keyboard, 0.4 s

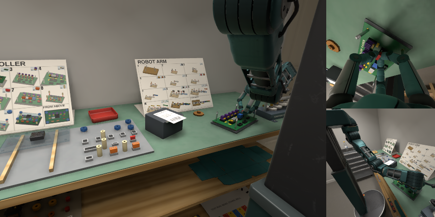R 401 321 806, -30 96 -1, 58 17 -80, 0, tips 0 -13 152, 5 3 148, -5 3 148. Base. Camera 365, 1 36 93, 100 -3 0

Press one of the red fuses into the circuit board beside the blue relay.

> r38 z18
